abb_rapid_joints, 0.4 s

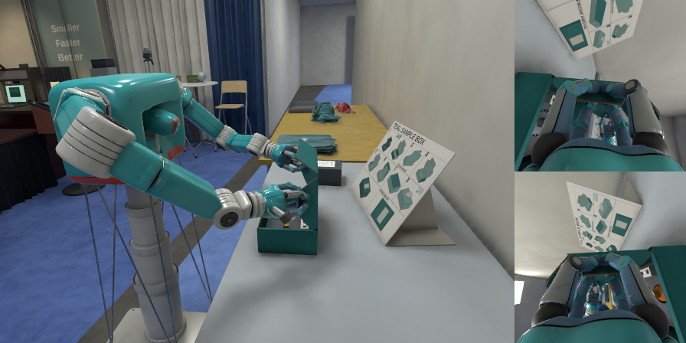R joints 69 69 -104 101 -74 -35 26, 580 -257 977, 81 57 -13, -47 52 -71, 2, tips 0 -6 122, 7 0 122, 0 9 122, -10 0 121. L joints 37 25 -46 96 -6 -30 -87, 585 22 972, 82 -56 -16, 49 52 70, 4, tips 0 11 120, 11 0 120, 0 -6 121, -6 0 119. Torso joints 478. Base. Camera 583 -1006 1319, -15 93 -34, 99 14 -5
T_ROB_R: MoveAbsJ [69.5,69.3,-103.7,101.0,-73.7,-35.2,25.6], vmax, fine, tool0;
T_ROB_R: g_MoveTo 2.3;
T_ROB_R: Set_thumb [0.0,-6.5,121.8];
T_ROB_R: Set_index [6.6,0.0,121.8];
T_ROB_R: Set_middle [0.0,9.2,122.4];
T_ROB_R: Set_ring [-9.6,0.0,120.7];
T_ROB_L: MoveAbsJ [36.8,24.6,-46.4,96.4,-5.6,-29.7,-86.6], vmax, fine, tool0;
T_ROB_L: g_MoveTo 3.6;
T_ROB_L: Set_thumb [0.0,11.2,119.5];
T_ROB_L: Set_index [11.3,0.0,120.0];
T_ROB_L: Set_middle [0.0,-5.8,121.0];
T_ROB_L: Set_ring [-6.3,0.0,118.7];
Set_torso [477.8];
Set_base [0.0,0.0,0.0];

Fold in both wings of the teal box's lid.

T_ROB_R: MoveAbsJ [71.5,66.9,-105.9,108.8,-48.8,-46.0,4.2], vmax, fine, tool0;
T_ROB_R: g_MoveTo 0.0;
T_ROB_R: Set_thumb [1.0,6.6,113.7];
T_ROB_R: Set_index [-13.6,0.0,107.7];
T_ROB_R: Set_middle [2.0,-13.0,106.3];
T_ROB_R: Set_ring [5.6,1.0,110.7];
T_ROB_L: MoveAbsJ [32.1,14.8,-42.7,97.7,-17.4,-40.1,-86.6], vmax, fine, tool0;
T_ROB_L: g_MoveTo 0.0;
T_ROB_L: Set_thumb [0.0,0.7,112.8];
T_ROB_L: Set_index [-9.6,-4.0,105.9];
T_ROB_L: Set_middle [-1.0,18.7,101.4];
T_ROB_L: Set_ring [13.6,0.0,103.2];
